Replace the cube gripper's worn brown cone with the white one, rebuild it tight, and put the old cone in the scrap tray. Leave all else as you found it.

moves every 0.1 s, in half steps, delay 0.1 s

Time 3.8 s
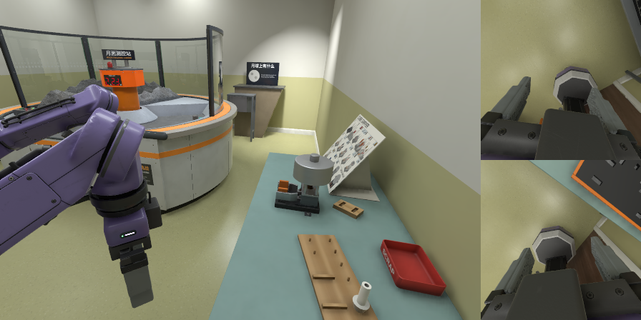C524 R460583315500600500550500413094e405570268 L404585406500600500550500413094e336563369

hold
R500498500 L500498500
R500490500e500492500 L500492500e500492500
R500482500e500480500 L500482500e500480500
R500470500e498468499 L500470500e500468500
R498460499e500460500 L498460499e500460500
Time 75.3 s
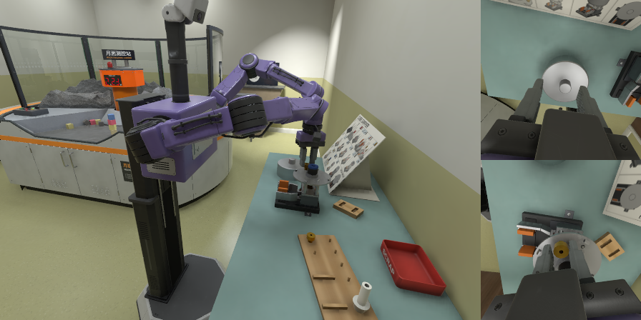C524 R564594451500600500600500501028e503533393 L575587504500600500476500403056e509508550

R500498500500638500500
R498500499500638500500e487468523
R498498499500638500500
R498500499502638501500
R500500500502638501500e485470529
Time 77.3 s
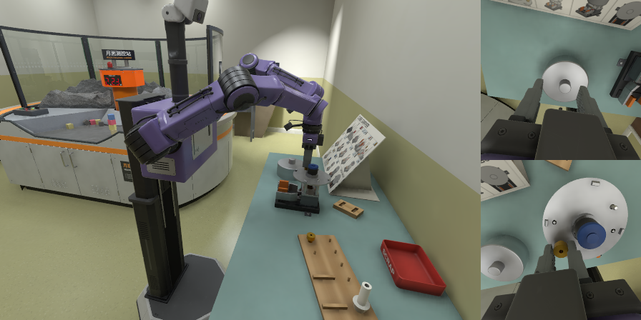C524 R564594451500600500480500402024e497519403 L575587504500600500476500403056e509508550

R500500500500362500500
R500500500500362500500
R500500500500362500500e517536475
R500500500500362500500
R500500500500362500500e516542477
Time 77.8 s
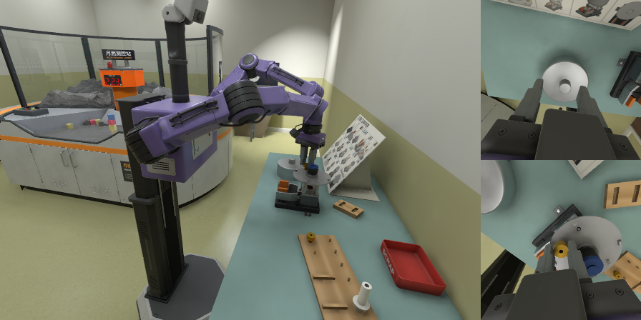C524 R564594451500600500578500437024e501527396 L575587504500600500476500403056e509508550

R500500500500362500500
R500500500500362500500
R500500500500362500500e512540486
R499500502500362500500
R499500502500362500500e509544489
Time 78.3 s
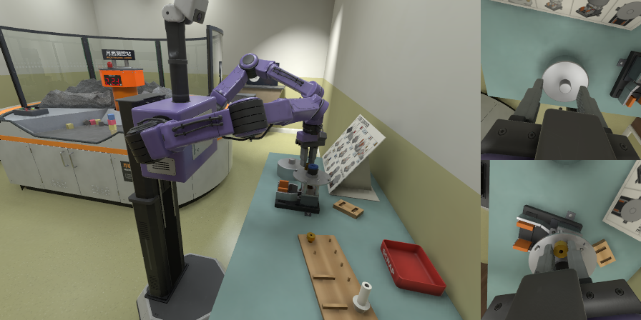C524 R564594451500600500592500540023e504535392 L575587504500600500476500403056e509508550

R499500502500362500500
R497500501500362500500e509542494
R498500499500362500500
R498500499500360500500e508546498
R498500499500360500500
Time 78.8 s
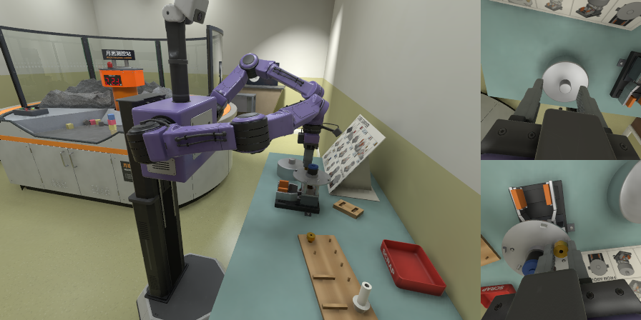C524 R564594451500600500508500600023e506544390 L575587504500600500476500403056e509508550

R498500499500362500500
R498500499500362500500e506540506
R498500499500362500500
R498500499500388500500
R498500499500434500500
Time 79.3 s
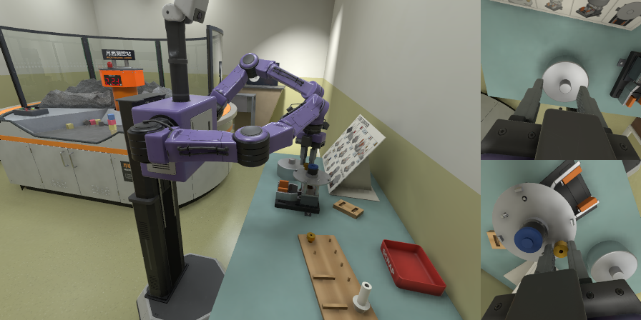C524 R564594451500600500415500553023e507554391 L575587504500600500476500403056e509507550

hold
hold
hold
R499500497500500500515
R499500497500500500505
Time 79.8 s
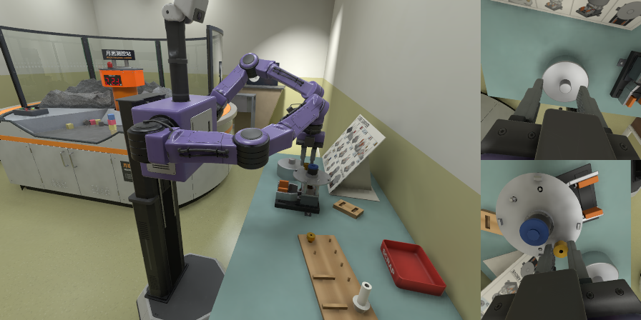C524 R564594451500600500407500536024e507555391 L575587504500600500476500403056e509507550

R498500499500510500500
R499500502500550500500e500492500
R499500502500594500500
R500500500500626500500e498468496
R501500498500636500500
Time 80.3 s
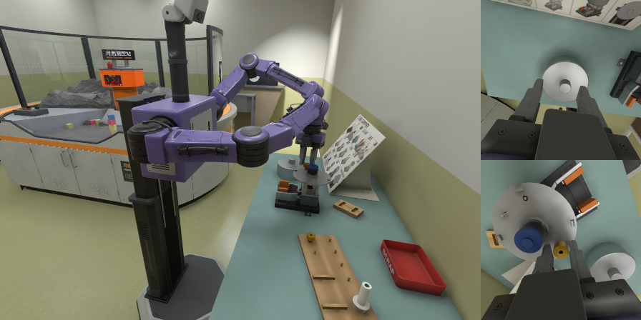C524 R564594451500600500426500567028e507554391 L575587504500600500476500403056e509508550

R498500499502638501500e494462494
R500498500502638501500
R500498500500638500500e494464501
R500500500500638500500
R499500502500638500500
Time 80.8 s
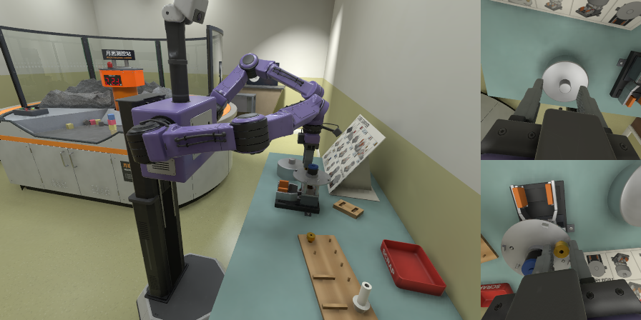C524 R564594451500600500525500597028e506545390 L575587504500600500476500403056e509508550

R500500500500638500500e491462506
R500498500500638500500
R498500499502638501500e492464509
R498498499502638501500
R498500499502638501500e489464512
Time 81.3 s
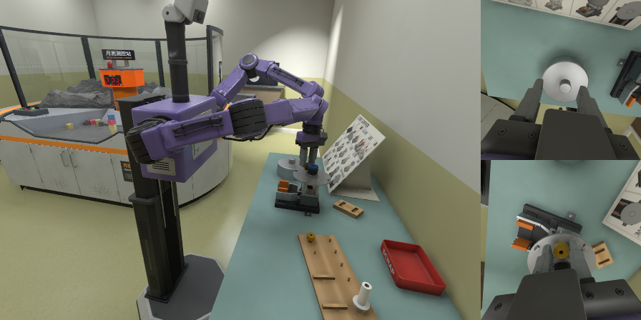C524 R564594451500600500597500523028e504536392 L575587504500600500476500403056e509508550

R500498500500638500500
R500500500500638500500e489466519
R500498500500638500500
R500500500502638501500
R500500500502638501500e485468526
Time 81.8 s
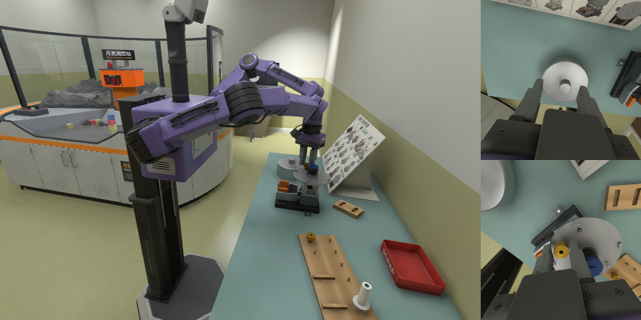C524 R564594451500600500565500424028e501527396 L575587504500600500476500403056e509508550

R500498500502638501500
R500498500500638500500e485472529
R500498500500638500500
R500500500500638500500
R500500500500630500500e483478532
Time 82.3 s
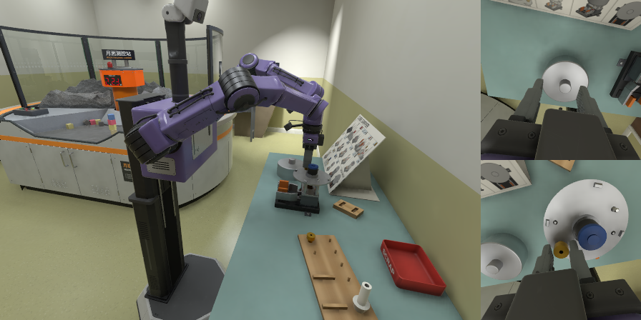C524 R564594451500600500463500407028e498520402 L575587504500600500476500403056e509508550

R500500500500590500500
R498500499500544500472
hold
hold
hold
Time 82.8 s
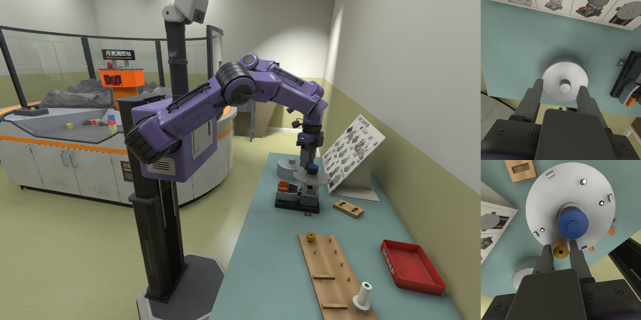C524 R564594451500600500422500437028e496517407 L575587504500600500476500403056e509508550

hold
hold
R500498500500492500500
R500498500500452500500
R500498500500406500500
R500498500500374500500
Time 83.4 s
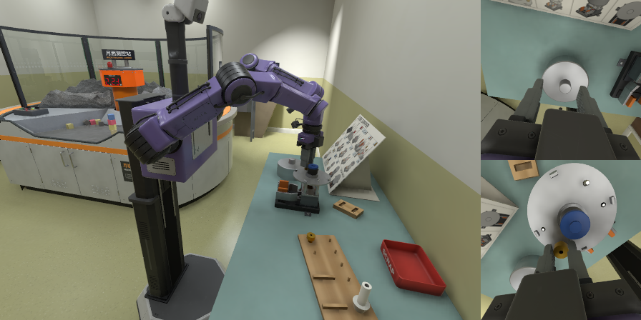C524 R564594451500600500428500431024e496517406 L575587504500600500476500403056e509508550

R500498500500364500500e520530463
R500498500500362500500
R500498500500362500500
R500498500500362500500e517536471
R500498500500362500500
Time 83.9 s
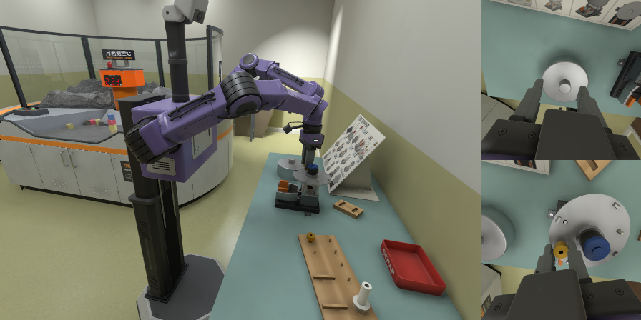C524 R564594451500600500523500403024e500523399 L575587504500600500476500403056e509508550

R500498500500362500500
R500498500500362500500e515540478
R500498500498362499500
R500498500501362498500
R500498500501362498500e511538483
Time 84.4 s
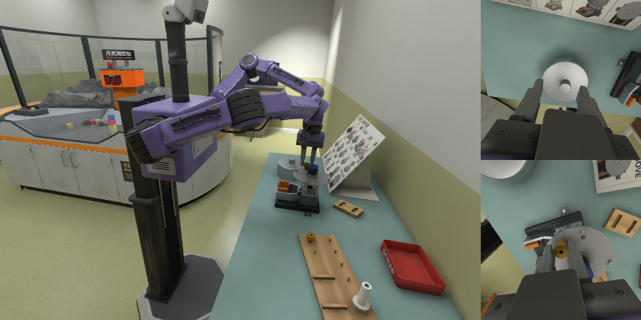C524 R564594451500600500597500476024e503532394 L575587504500600500476500403056e509508550

R500498500501362498500
R500498500500362500500e509542489
R500498500501362498500
R500498500501362498500e508542491
R498498499501362498500
